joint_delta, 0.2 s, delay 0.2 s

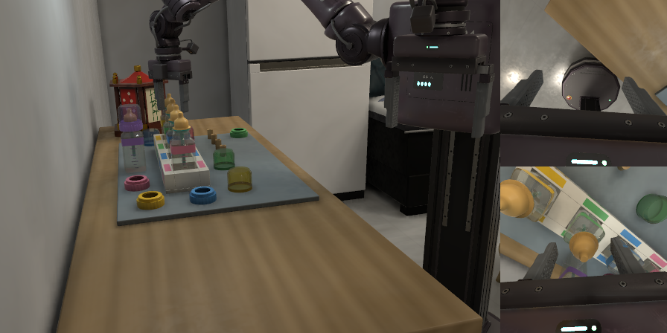R joints -4 136 -32 88 -53 48 -94, 342 -628 161, 0 0 -100, -10 100 0, 73. L joints 140 17 -125 90 -75 47 154, 502 103 230, 0 0 -100, 0 -100 0, 110. Torso joints 572. Base. Camera 1180 332 384, -73 -61 -30, -63 77 -3

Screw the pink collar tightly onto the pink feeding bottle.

R480508540474464521440500 L499501500501501498501500 T501 B500500500
